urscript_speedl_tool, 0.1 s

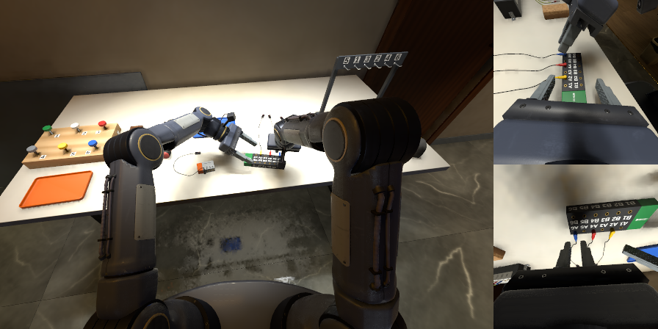R 133 572 565, 6 87 50, -99 0 12, 18. L 18 571 555, 82 56 -15, -22 6 -97, 80. Camera 632, 0 76 65, 100 0 0

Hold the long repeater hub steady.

speedl(in_tool([0.000, 0.000, 0.000, 0.00, 0.00, 0.00]), a=5) # right
rq_move(213) # right
speedl(in_tool([-0.019, -0.011, 0.029, 0.13, 0.21, -0.30]), a=5) # left
rq_move(70) # left
